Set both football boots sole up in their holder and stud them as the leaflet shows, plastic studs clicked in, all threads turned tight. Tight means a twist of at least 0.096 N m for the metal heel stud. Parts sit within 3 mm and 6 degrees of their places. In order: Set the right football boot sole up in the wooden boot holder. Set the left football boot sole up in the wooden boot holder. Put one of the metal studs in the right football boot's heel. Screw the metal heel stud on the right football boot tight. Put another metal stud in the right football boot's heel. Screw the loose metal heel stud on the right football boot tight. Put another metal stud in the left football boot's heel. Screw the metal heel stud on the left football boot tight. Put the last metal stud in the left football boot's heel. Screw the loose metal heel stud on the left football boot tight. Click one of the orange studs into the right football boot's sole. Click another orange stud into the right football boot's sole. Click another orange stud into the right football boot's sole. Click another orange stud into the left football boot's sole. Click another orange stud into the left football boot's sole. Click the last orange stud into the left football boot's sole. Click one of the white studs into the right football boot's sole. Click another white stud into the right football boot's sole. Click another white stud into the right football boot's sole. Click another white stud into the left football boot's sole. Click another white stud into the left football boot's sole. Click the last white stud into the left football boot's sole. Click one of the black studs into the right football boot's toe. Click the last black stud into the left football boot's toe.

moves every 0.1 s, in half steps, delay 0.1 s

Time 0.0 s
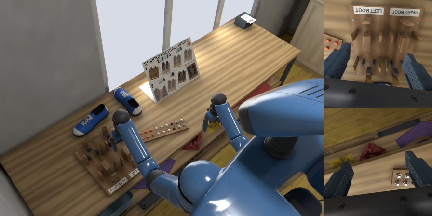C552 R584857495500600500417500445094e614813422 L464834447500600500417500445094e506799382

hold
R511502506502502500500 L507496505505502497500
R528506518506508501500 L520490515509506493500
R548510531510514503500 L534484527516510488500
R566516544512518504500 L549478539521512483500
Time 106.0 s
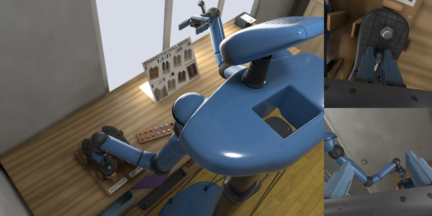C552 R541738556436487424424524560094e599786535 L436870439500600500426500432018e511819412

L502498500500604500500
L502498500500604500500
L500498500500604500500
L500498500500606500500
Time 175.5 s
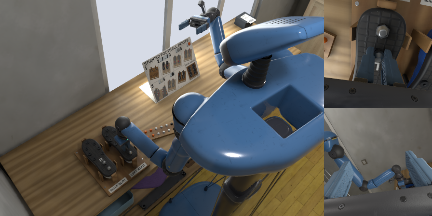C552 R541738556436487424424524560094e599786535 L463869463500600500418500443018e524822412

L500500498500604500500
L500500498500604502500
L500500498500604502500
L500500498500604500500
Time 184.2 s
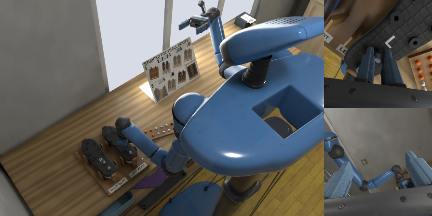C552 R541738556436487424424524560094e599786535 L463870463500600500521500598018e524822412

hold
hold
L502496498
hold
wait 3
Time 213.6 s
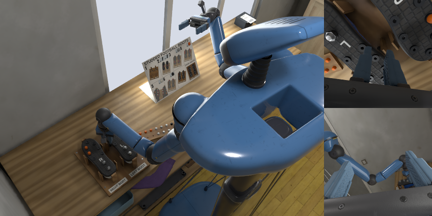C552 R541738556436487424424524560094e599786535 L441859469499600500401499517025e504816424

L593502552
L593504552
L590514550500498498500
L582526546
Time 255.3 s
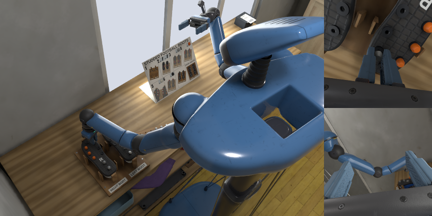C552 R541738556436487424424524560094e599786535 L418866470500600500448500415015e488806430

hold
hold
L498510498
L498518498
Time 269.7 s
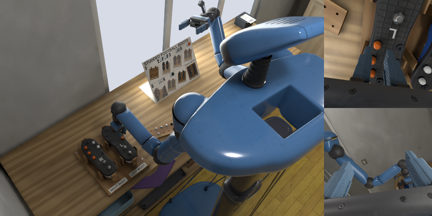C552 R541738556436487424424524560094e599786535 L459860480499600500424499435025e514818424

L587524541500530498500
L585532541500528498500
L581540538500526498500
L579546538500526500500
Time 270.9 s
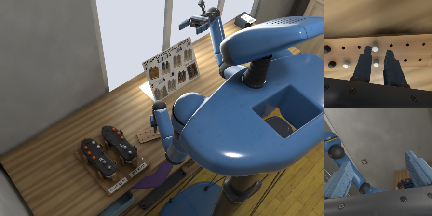C552 R541738556436487424424524560094e599786535 L509886503500600499401500486025e528820426

L502510502
L500504500502500500500
hold
hold
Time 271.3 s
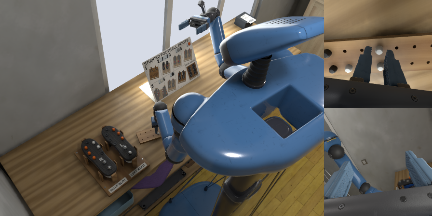C552 R541738556436487424424524560094e599786535 L510889504500600500401500488025e528820427

L498510500
L496522499
L496524499
L498520500
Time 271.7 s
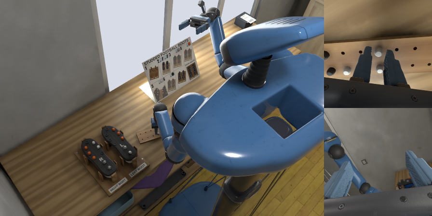C552 R541738556436487424424524560094e599786535 L509892504500600500401500488025e528820427

L500512500
hold
hold
L500500498500500500475
hold
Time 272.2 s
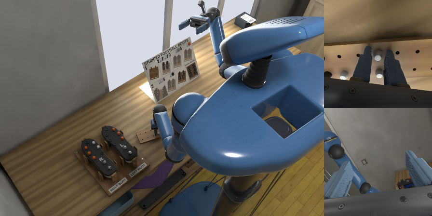C552 R541738556436487424424524560094e599786535 L509895504500600500401500488025e527819428

hold
hold
hold
hold
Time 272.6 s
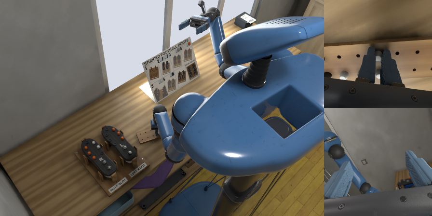C552 R541738556436487424424524560094e599786535 L509895503500600500401500488015e527819427

L500498500
L500492500
L500484500
L496472497
L491462495500498500500
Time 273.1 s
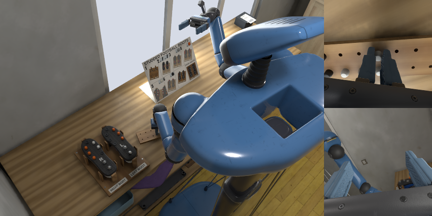C552 R541738556436487424424524560094e599786535 L509892503500600500401500488015e527819427

L480452487500492500500
L467446479498488500500
L452444469498482500500
L441444461500478500500
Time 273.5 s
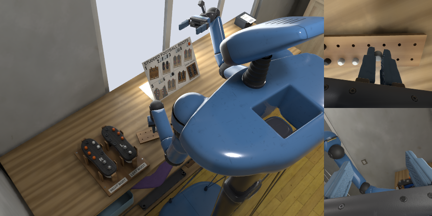C552 R541738556436487424424524560094e599786535 L503881500500600500402500481015e527820424

L433444458500474500500
L428444455498472500500
L426448453498472500500
L424452453500472502500
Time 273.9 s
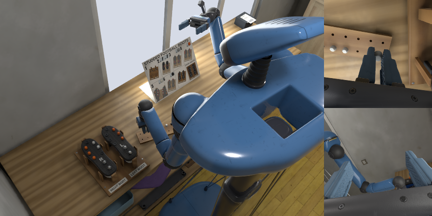C552 R541738556436487424424524560094e599786535 L488869490501600500408501462015e525821420

L422460450500472502500
L420468450498472500500
L417480447498470500500
L415488447500468502500
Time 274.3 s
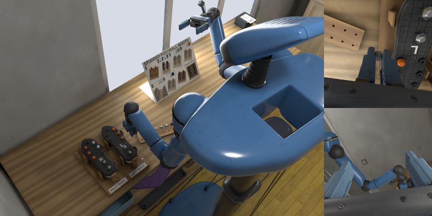C552 R541738556436487424424524560094e599786535 L470861479501600500418501443015e521820420

L413494447500468502500
L413496445498468502500
L413498445498468502500
L415500447500468500500
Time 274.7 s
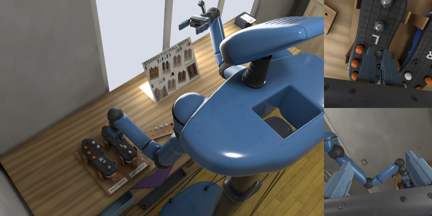C552 R541738556436487424424524560094e599786535 L451859467501600500435500424015e514819420

L422506452500472500500
L433514458500476502500
L450520468500482502500
L467524479500486502500
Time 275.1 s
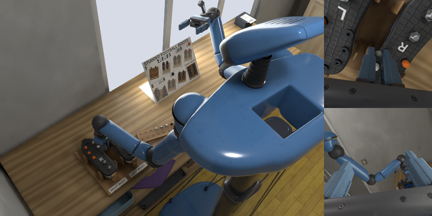C552 R541738556436487424424524560094e599786535 L435862457501600500452500413015e505817420

L483522489
L495518495
L500510498500500500500
hold
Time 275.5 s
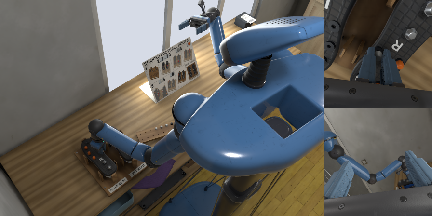C552 R541738556436487424424524560094e599786535 L431866455500600500456500410015e503816420

hold
L498508500
L498518502
L498518500498500502500
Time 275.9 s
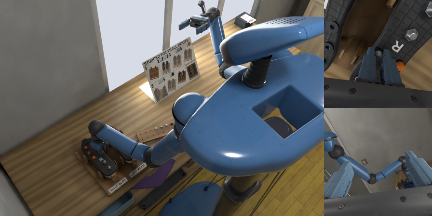C552 R541738556436487424424524560094e599786535 L431868455500600500456500410015e503816420

L498516500
L498516498497500504500
L497520495497500504500
hold
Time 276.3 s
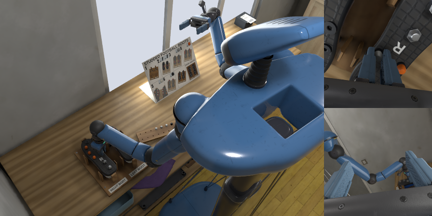C552 R542738556436487424424524560094e599786535 L431870456498600499456498410015e503816420

L497516495498500500500
L497510495500500498500
L498502498
L498496498503500496500
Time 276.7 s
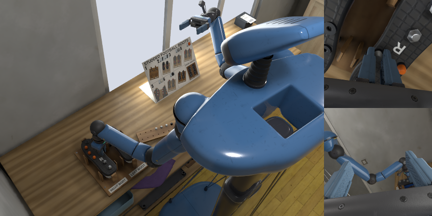C552 R541738556436487424424524560094e599786535 L431870455498600499456498410015e503816420

L500490498503500496500
L500490498
hold
hold
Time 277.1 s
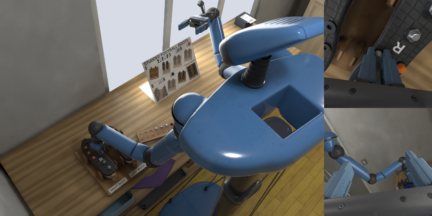C552 R540738556436487424424524560094e599786535 L431869455500600500456500410015e502816420

hold
hold
hold
L500502500500502500500
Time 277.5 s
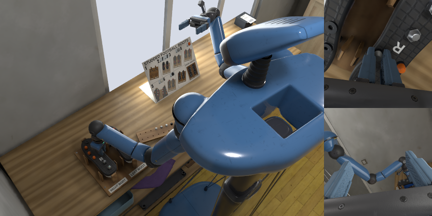C552 R541738556436487424424524560094e599786535 L431869455500600500456500410015e503816420

L500504500500502500511
L500502500500502500500
hold
hold
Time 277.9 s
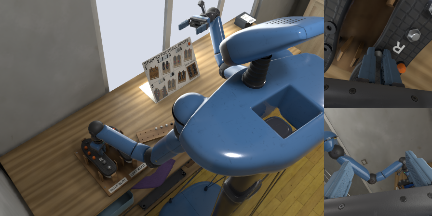C552 R541738556436487424424524560094e599786535 L431869455500600500454500411018e502816420

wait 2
L500498498
L502492498
L502484500
L504474503
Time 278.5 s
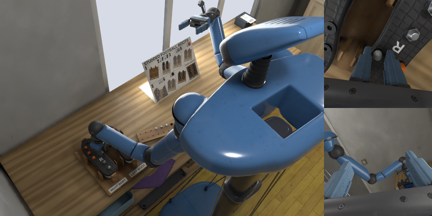C552 R541738556436487424424524560094e599786535 L431869455500600500454500411026e502816420

L511468508500502500500
L524468518500508500500
L539470526500512500500
L557480539500516500500
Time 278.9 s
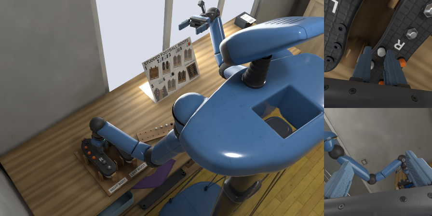C552 R541738556436487424424524560094e599786535 L434862457500600500452500412026e504816420

L571490551500520500500
L581498556500522498500
L584502559500522498500
L586502561500524500500
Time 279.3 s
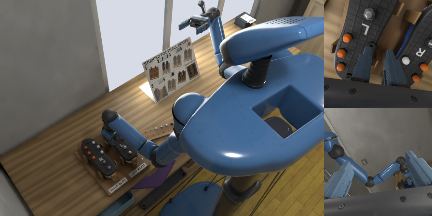C552 R541738556436487424424524560094e599786535 L449859468500600500439500420026e511818421

L586504561500524500500
L584508559500524498500
L582516559500524498500
L582522559502524498500
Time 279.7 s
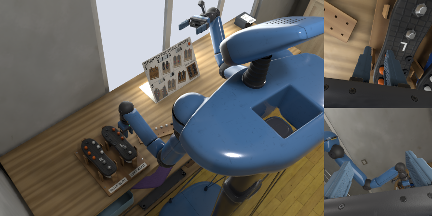C552 R541738556436487424424524560094e599786535 L468861481500600499426499433026e518820422

L580528558502522498500
L580534558500522500500
L580536558500522500500
L580538558502522498500
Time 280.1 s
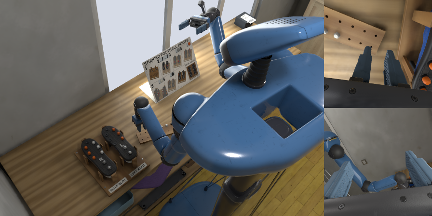C552 R541738556436487424424524560094e599786535 L486867494500600499415499447026e523820424

L578538558502522498500
L579538556500524500500
L579538556500524500500
L573540553502520498500
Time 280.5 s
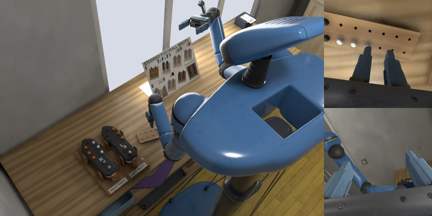C552 R541738556436487424424524560094e599786535 L504875507500600499407499463026e526819430

L565540550502518498500
L553540538502514498500
L538536528502510498500
L520528515500506500500
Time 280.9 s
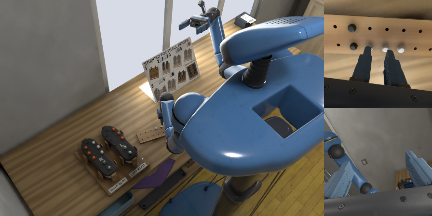C552 R541738556436487424424524560094e599786535 L519885517500600499403500476026e529816438

L509518507500504500500
L502510502
hold
hold
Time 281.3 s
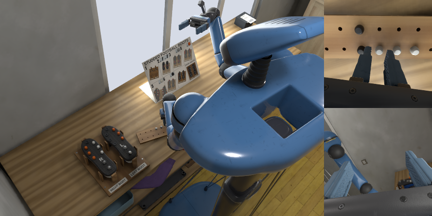C552 R541738556436487424424524560094e599786535 L522889519500600499402500480026e529815442

hold
L498510500
L496522501
L496526501
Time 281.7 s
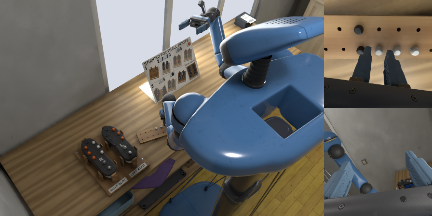C552 R541738556436487424424524560094e599786535 L522890519500600499402500480026e529814442

L498520500
L500510500
L500502500
hold
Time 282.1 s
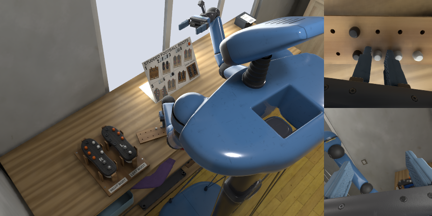C552 R541738556436487424424524560094e599786535 L521895519500600499402500480026e529814443

L500500498500500500475
hold
hold
hold
hold
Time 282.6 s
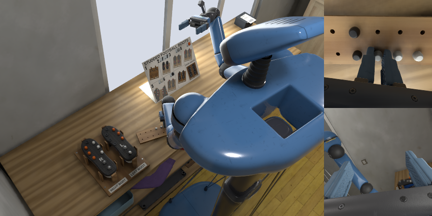C552 R541738556436487424424524560094e599786535 L521895519500600499402500480016e529814443

hold
L500498500
L500492500
L500484500
L496474497
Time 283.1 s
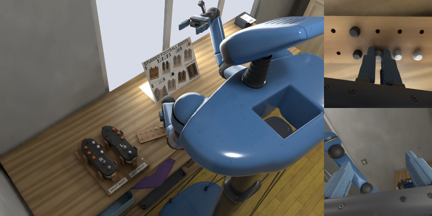C552 R541738556436487424424524560094e599786535 L521894519500600499402500480015e529814443

L491464495500498500500
L477456491500494500500
L460454484500490500500
L441456475500488500500
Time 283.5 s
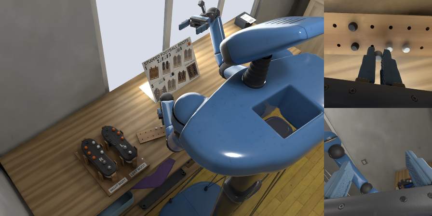C552 R541738556436487424424524560094e599786535 L518885518500600500403500476015e528815440

L428460469500486500500
L418462466498482500500
L414462465498480500500
L412462463500482502500
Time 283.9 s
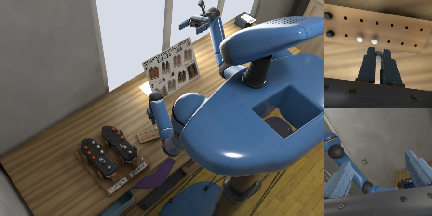C552 R541738556436487424424524560094e599786535 L501876511501600500406501465015e524817435

L412464463500482502500
L412464465498480500500
L410462465498480500500
L410464465500482502500
